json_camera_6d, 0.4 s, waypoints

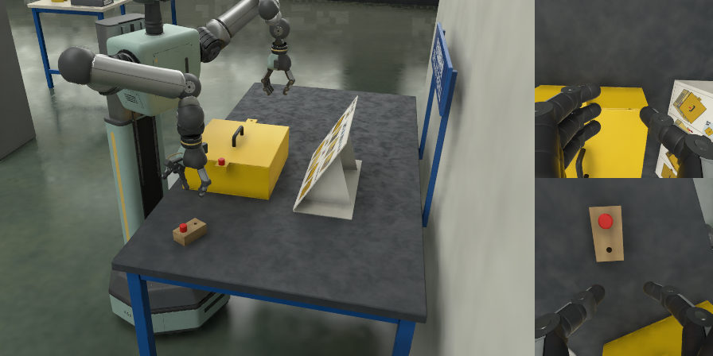R -219 31 1506, -4 86 51, -78 -34 52, 40, tips 0 -30 145, 23 102 129, 0 28 146, -23 103 129. L 43 -338 1955, -1 88 48, 96 14 -24, 41, tips 0 26 145, 23 -33 146, 0 -32 147, -23 -33 147. Base. Camera 912, 1 -87 -49
{"right": {"position": [-0.219, 0.031, 1.506], "rotation": [-0.619, 0.384, -0.685, -0.785, -0.342, 0.517], "gripper": 0.040, "thumb": [0.000, -0.030, 0.145], "index": [0.023, 0.102, 0.129], "middle": [0.000, 0.028, 0.146], "ring": [-0.023, 0.103, 0.129]}, "left": {"position": [0.043, -0.338, 1.955], "rotation": [0.275, -0.461, 0.844, 0.961, 0.141, -0.237], "gripper": 0.041, "thumb": [0.000, 0.026, 0.145], "index": [0.023, -0.033, 0.146], "middle": [0.000, -0.032, 0.147], "ring": [-0.023, -0.033, 0.147]}, "base": [0.000, 0.000, 0.000]}

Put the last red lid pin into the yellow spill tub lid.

{"right": {"position": [-0.244, 0.088, 1.471], "rotation": [-0.618, 0.380, -0.688, -0.785, -0.337, 0.520], "gripper": 0.040, "thumb": [0.000, -0.029, 0.145], "index": [0.023, 0.102, 0.129], "middle": [0.000, 0.029, 0.146], "ring": [-0.023, 0.103, 0.129]}, "left": {"position": [0.043, -0.338, 1.955], "rotation": [0.275, -0.460, 0.844, 0.961, 0.141, -0.237], "gripper": 0.041, "thumb": [0.000, 0.026, 0.145], "index": [0.023, -0.033, 0.146], "middle": [0.000, -0.033, 0.147], "ring": [-0.023, -0.033, 0.147]}, "base": [0.000, 0.000, 0.000]}
